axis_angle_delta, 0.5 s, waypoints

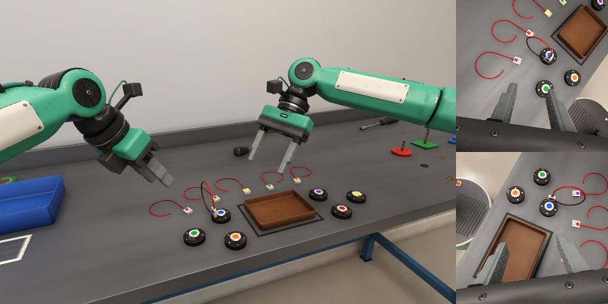R 666 -72 119, -21 53 -82, 84 53 13, 67. L 651 169 137, 19 -51 -84, -84 -53 13, 41. Camera 155 193 393, 87 -29 -40, -33 -94 -2

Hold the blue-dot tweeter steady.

right position: 0.2 5.2 -4.0; rotation: 0.38 0.43 -0.82 20.2; gripper: 6.0
left position: 0.2 -5.1 -4.9; rotation: -0.35 -0.41 -0.84 20.4; gripper: 2.9
